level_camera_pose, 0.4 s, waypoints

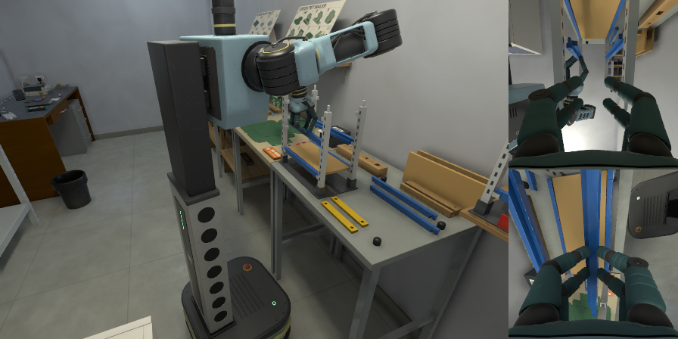R 185 354 986, 21 97 7, -92 22 -31, 5, tips 19 -10 130, 19 11 130, -19 11 130, -19 -11 131. L 165 273 1201, 33 34 -88, 94 0 35, 30, tips 18 23 131, 19 -23 131, -19 -23 131, -19 23 131. Base. Camera 1350, -2 47 88, 100 3 0
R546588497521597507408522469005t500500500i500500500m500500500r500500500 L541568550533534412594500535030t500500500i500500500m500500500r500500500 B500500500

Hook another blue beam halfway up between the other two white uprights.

R543589495521597508409522464000t500534473i500457467m500459468r500547448
